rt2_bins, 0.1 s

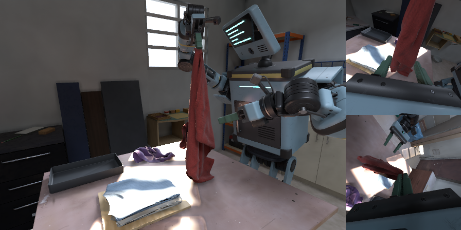R 508 12 1427, 36 56 -75, 40 63 66, 3. L 512 162 1188, 14 -90 -41, -99 -16 0, 60. Base. Camera 976 533 1330, -54 -81 -22, -83 56 -2

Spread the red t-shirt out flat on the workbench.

0 128 128 128 122 123 137 243 128 128 128 128 128 128 115 128 128 128
